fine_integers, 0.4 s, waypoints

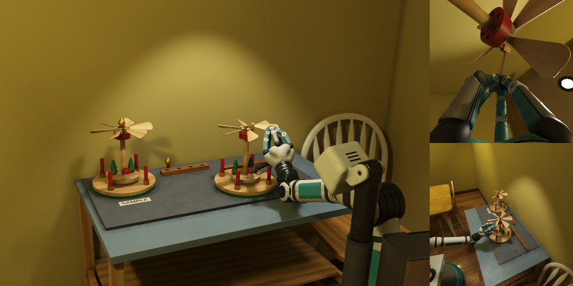R 736 108 244, 83 4 56, -52 -32 79, 5, tips 0 -13 146, 6 -2 149, 5 9 148, -5 7 147, -12 -5 146. Base. Camera -850 666 772, 92 -21 -33, -21 -98 2
73588,10846,24444,8886,6908,17435,534,0,-1295,14607,638,-165,14949,535,882,14758,-542,686,14749,-1156,-514,14610,0,0,0

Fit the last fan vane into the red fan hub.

72665,12064,23419,9491,6141,15799,0,0,-361,14030,-1176,420,13731,-474,-620,13614,499,-730,13605,129,163,13841,12,0,0
